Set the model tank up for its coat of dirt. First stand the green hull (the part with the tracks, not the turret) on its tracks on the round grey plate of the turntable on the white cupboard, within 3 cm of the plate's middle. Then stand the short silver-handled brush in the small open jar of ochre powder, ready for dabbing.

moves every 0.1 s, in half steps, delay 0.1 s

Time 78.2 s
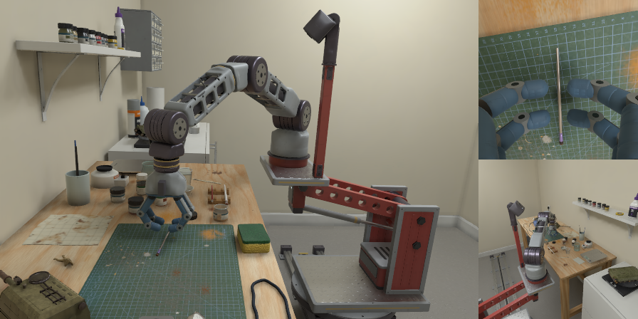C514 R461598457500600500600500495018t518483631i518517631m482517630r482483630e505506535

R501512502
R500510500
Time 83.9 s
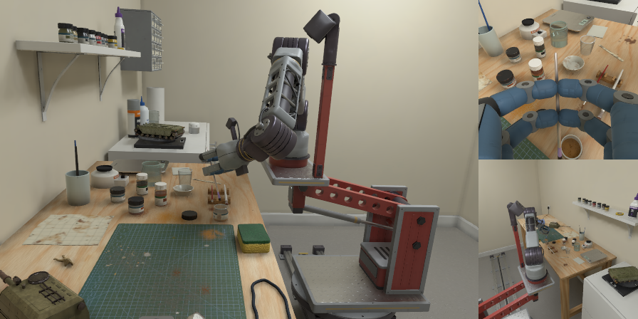C514 R485566492440543567575501567000t518492630i518506631m482507631r482492631e538491530

R504500507507496502500
hold
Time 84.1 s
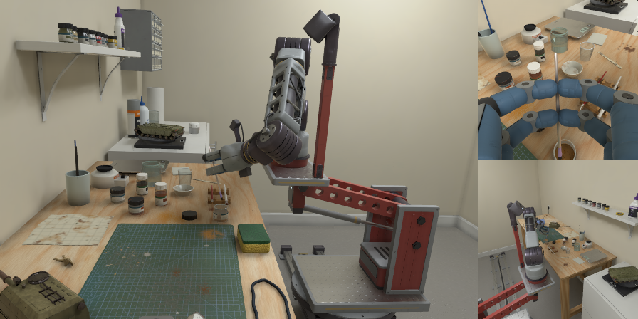C514 R486566492438541567574500568000t518492630i518506631m482507631r482492631e538491530

hold
hold
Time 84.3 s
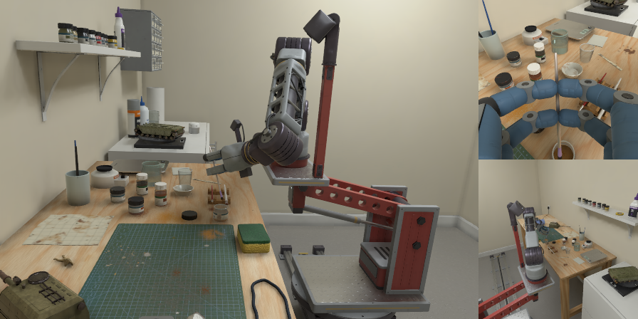C514 R486566493438540567573500568000t518492630i518506631m482507631r482492631e539491530

R498504507
R494510514i500495497m500493495r500508495
R491518521
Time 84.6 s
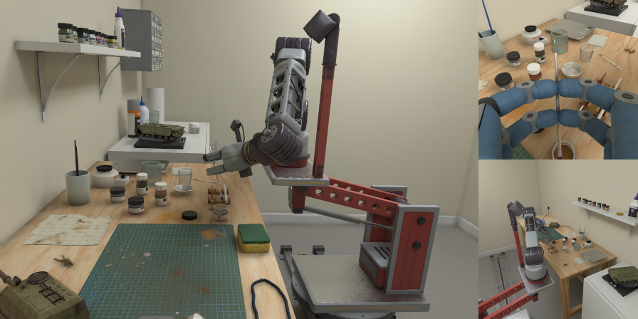C514 R486566493438541567573500568000t518492630i518506631m482507631r482492631e538491531

R489524522
R495532514
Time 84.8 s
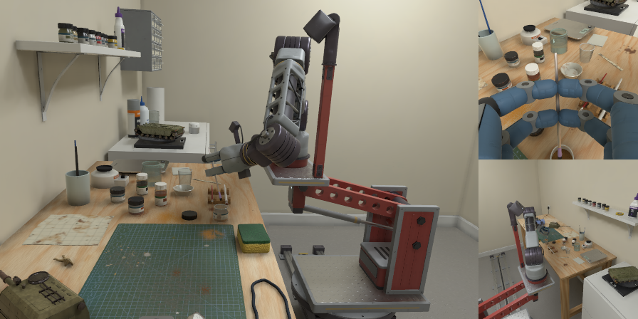C514 R485568496438540567573500568000t518492630i518506631m482507631r482492631e538490531

R501536504
R509536493
